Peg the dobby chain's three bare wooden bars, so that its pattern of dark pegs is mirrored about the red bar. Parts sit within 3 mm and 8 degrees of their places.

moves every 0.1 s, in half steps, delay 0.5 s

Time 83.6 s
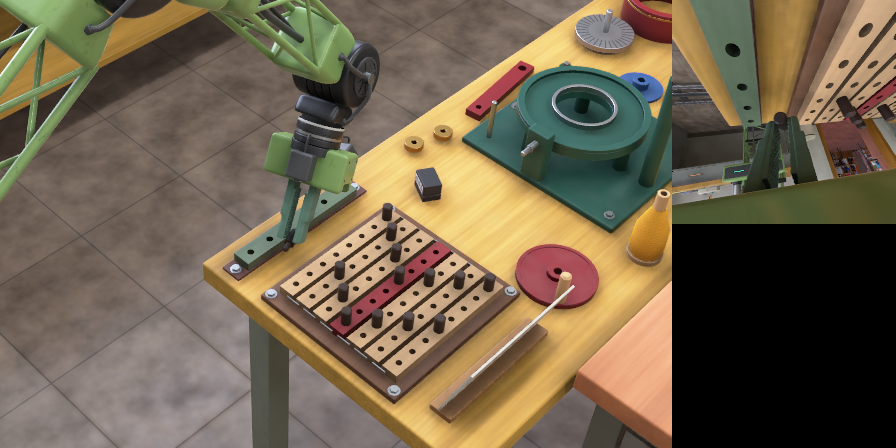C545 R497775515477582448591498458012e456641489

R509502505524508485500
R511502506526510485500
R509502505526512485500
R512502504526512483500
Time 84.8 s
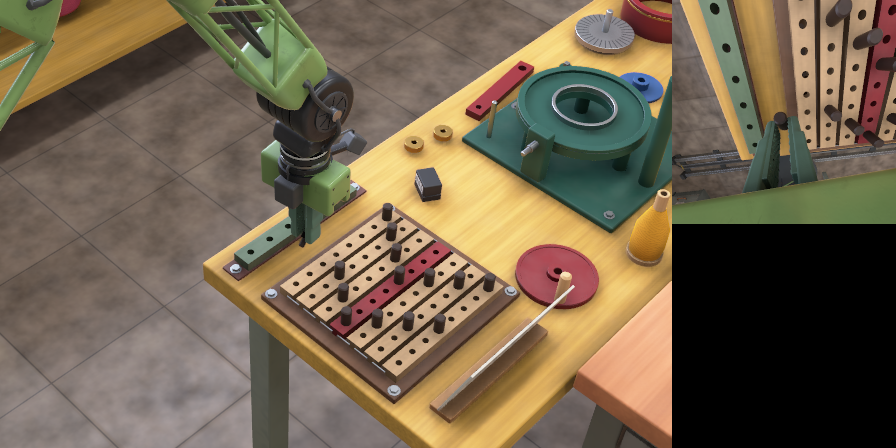C545 R504775517504600501579498439012e449620469

R514496500519514480500
R514496500519512480500
R514496500517512480500
R512496498516510482500
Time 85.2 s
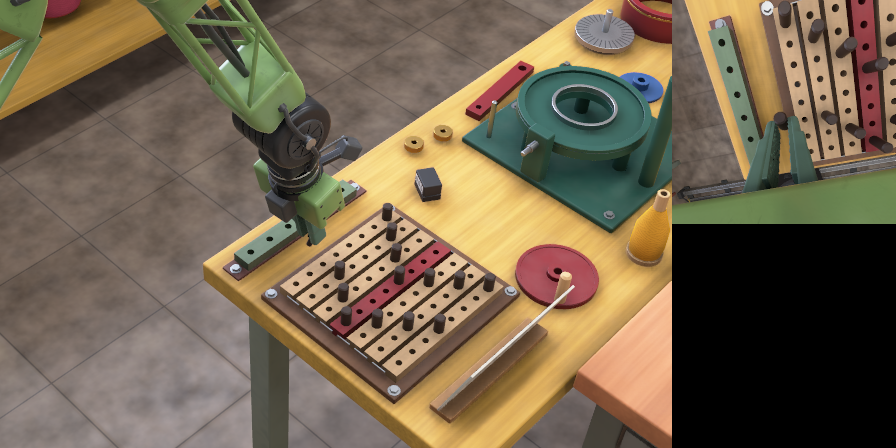C545 R507774518519597518573498431012e448616465

R512496498514510482500
R512496498514510482500
R510496499512508483500
R510496497512508483500
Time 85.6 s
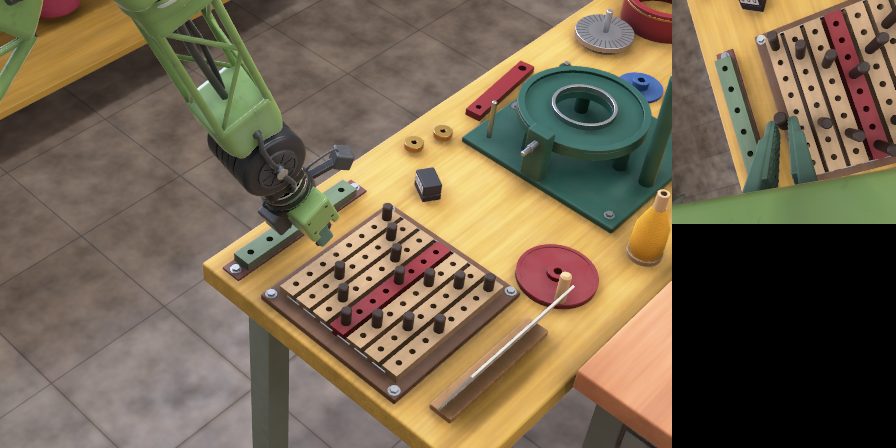C545 R510774518535589530565499424012e447615464

R508496497510508483500
R508496499510508485500
R508496499508506487500
R506498499506504489500
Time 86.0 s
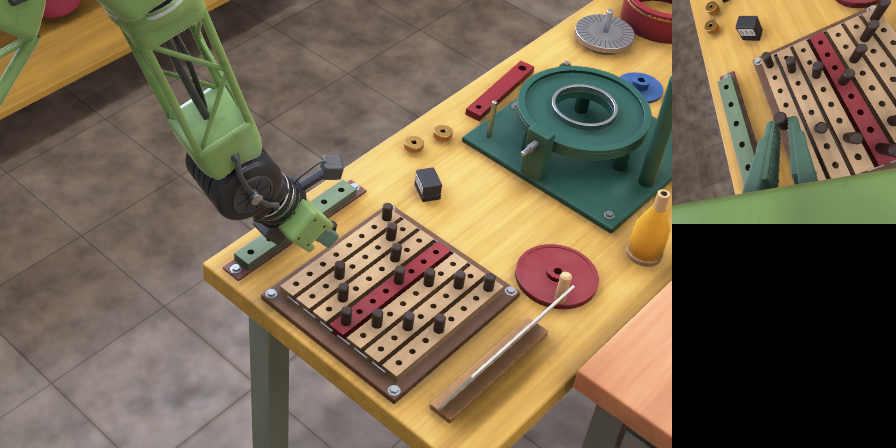C545 R513773518550579536559500419012e447616465

R504498499505504493500
R502502500
R500508500
hold
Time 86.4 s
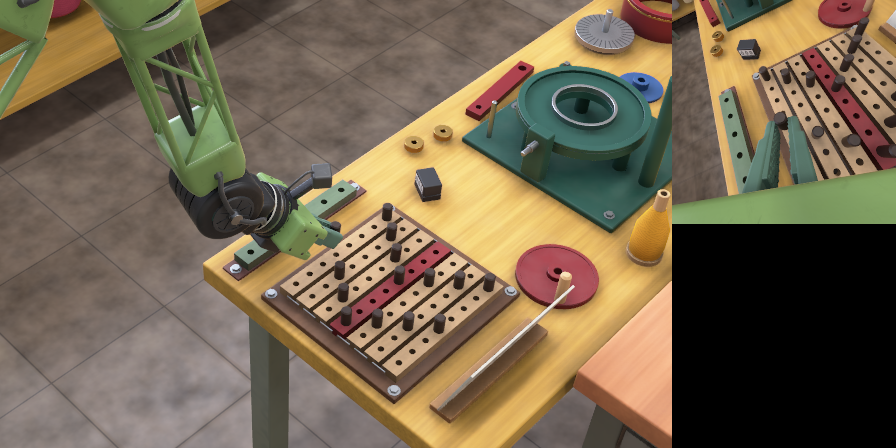C545 R515772517561569539554500416012e449618468

hold
hold
hold
hold
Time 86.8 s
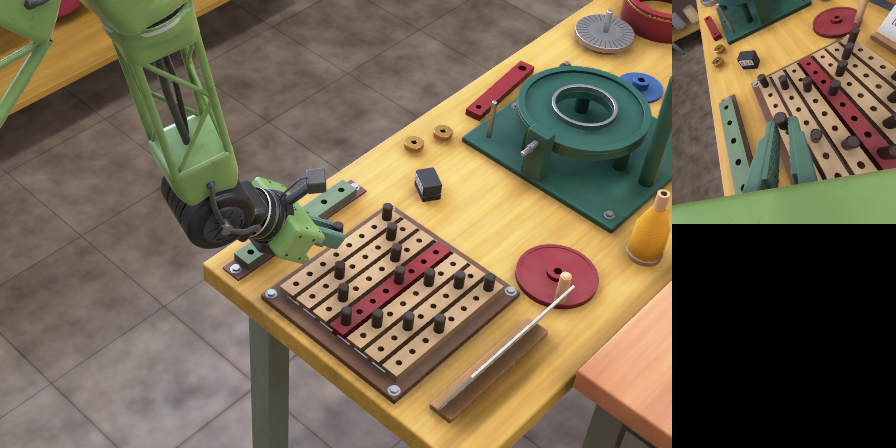C545 R516771517566564540551500414012e449620469

hold
R500512500
R498524500
R500528500
R500522500
R502516502
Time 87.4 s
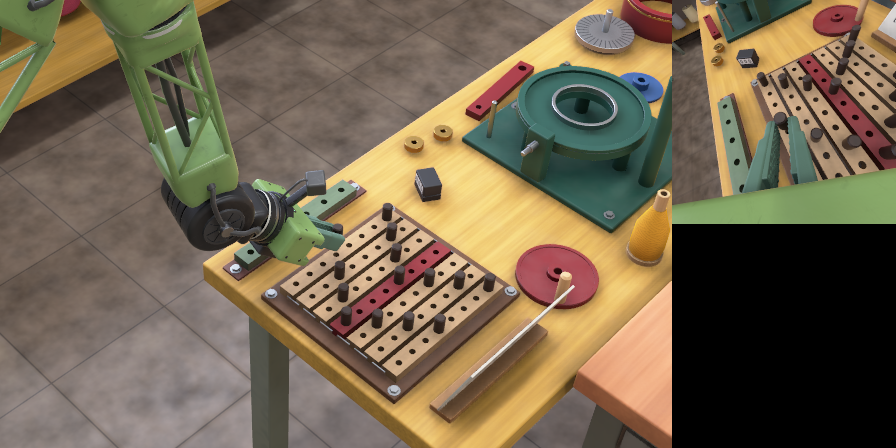C545 R516772517566564540552500414012e450621470

R502512502
R502516502
R502518502
hold
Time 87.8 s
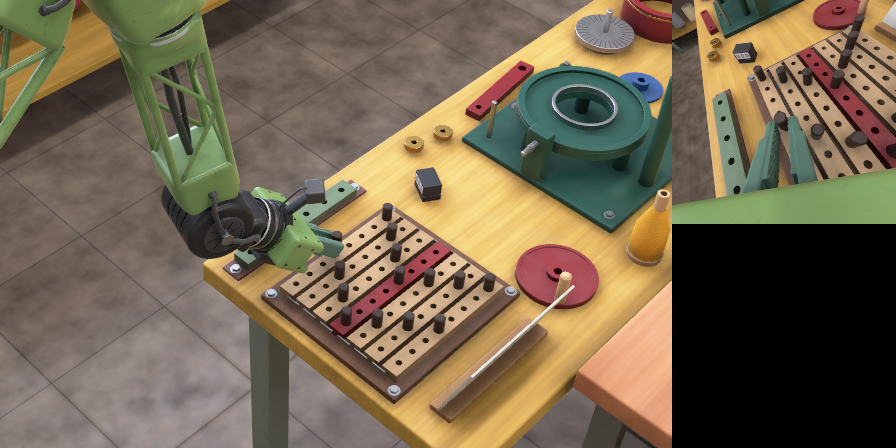C545 R516776517565564540552500414012e452624472

hold
R500510500
R500504500497500504510
R498502500
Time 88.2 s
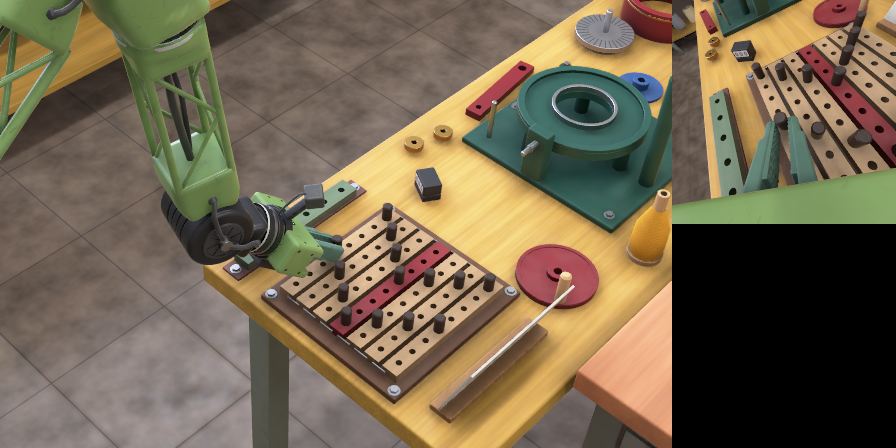C545 R516778517566563540552500414012e453626473

R500500500
hold
R500498500
R500488500
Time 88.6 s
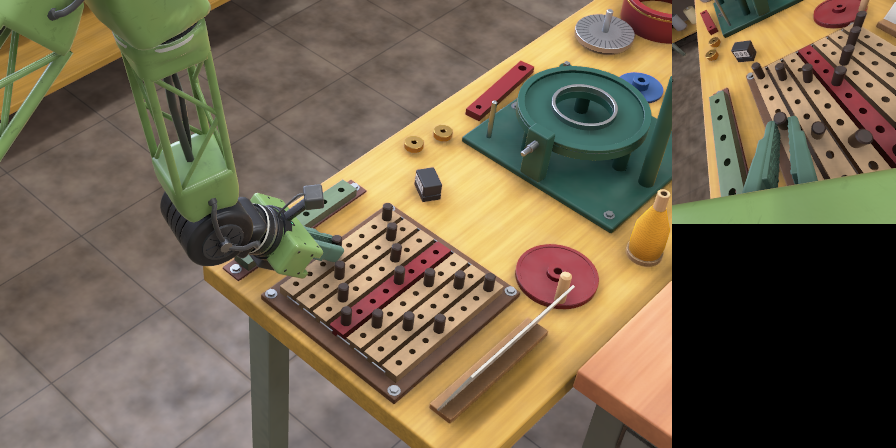C545 R516778517566563540552500414013e453626473

R500472500502500498500
R500458500
R500452502502500500477
R500458502501500508500
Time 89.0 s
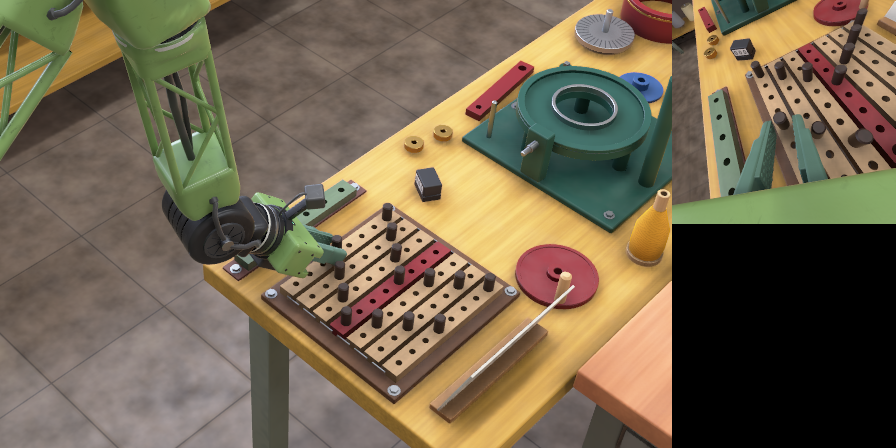C545 R516778517566564540552500414023e453625473

R500472502498498516500
R500488502493498521500
R500502500490498527500
R500508500488498531500
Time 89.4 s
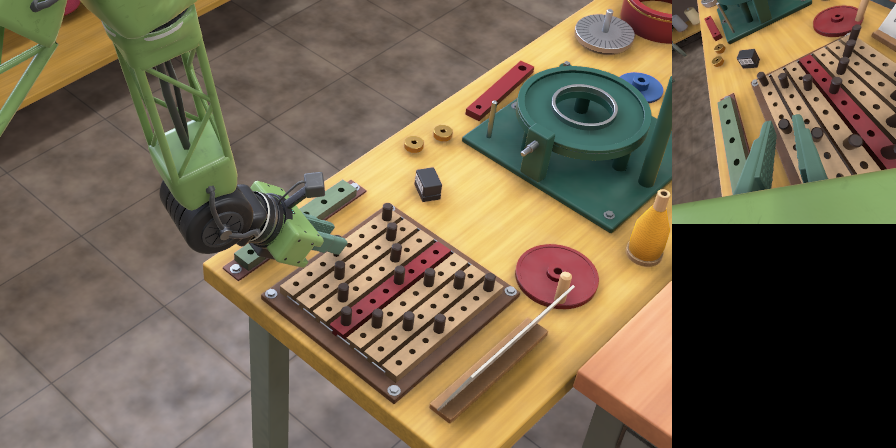C545 R516771517566563540552501414022e450621470

R498506498486498530500
R496506499484498532500
R496506499482498532500
R496506499480498532500
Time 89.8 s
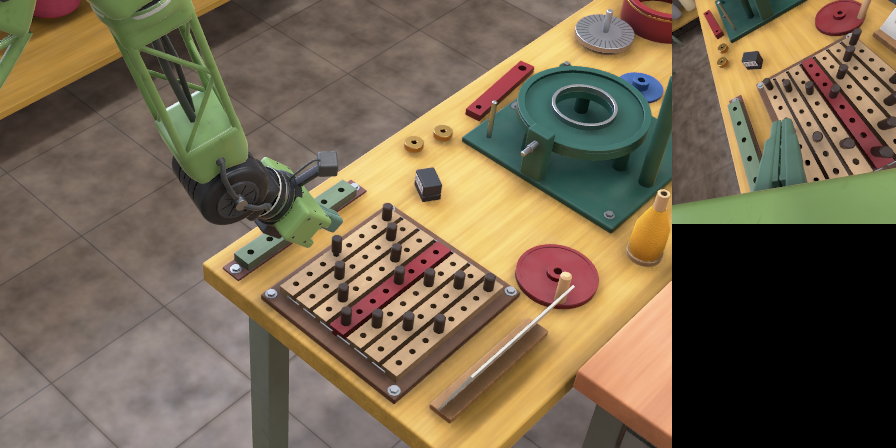C545 R515766518557573539552505415000e446614464

R496506497478498529500
R499504496478498527500
R497502496478498527500
R497502496479498523500
